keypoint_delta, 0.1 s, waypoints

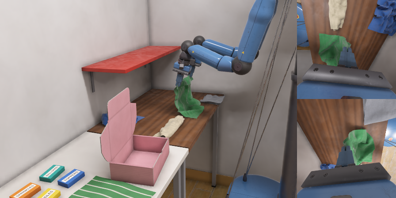R 257 430 1817, -23 97 11, 88 26 -41, 2. L 155 430 1596, -23 97 11, -88 -26 41, 2. Base. Camera 642, -1 31 95, 100 5 0

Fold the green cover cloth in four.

R492510504 L492509504504502498496500501 B500500500
